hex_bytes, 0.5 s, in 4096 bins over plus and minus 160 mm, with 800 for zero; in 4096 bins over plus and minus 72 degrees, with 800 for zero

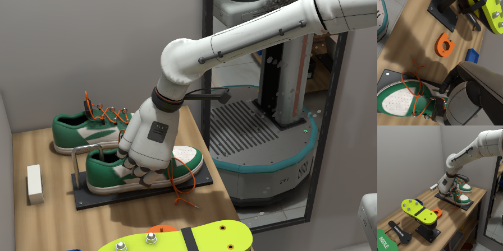R -99 827 920, -29 78 55, -23 50 -84, 3, tips 24 49 154, 25 86 157, 9 61 105, -14 57 94, -31 56 85. Base. Camera 918, 0 62 78, 100 0 0

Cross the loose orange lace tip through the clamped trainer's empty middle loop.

800800800800800800FFF7F684A80B80B794804800800800800800800800800800800800800
